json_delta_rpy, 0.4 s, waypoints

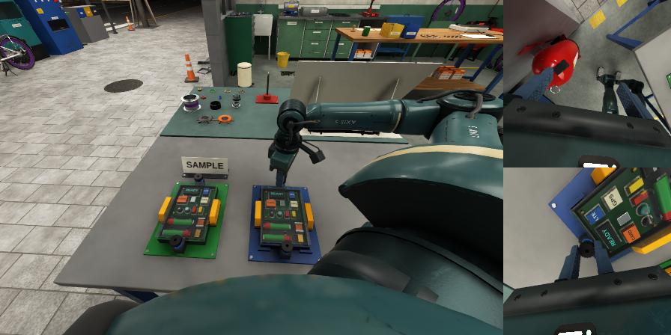R 350 -353 61, 0 0 -100, -44 90 0, 25. L 421 416 237, 0 0 -100, 0 -100 0, 110. Base. Head -37 44. Camera 95 -49 480, 58 -43 -69, -60 -80 0

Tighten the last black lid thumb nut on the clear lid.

{"right": {"position": {"x": 0.5, "y": 0.3, "z": 0.6}, "rotation": {"roll": 0.0, "pitch": 0.0, "yaw": -15.4}, "grip": 0.00}, "left": {"position": {"x": -0.1, "y": 0.1, "z": 0.0}}, "base": {"forward": -0.1, "left": -0.1, "turn_left": 0.0}}
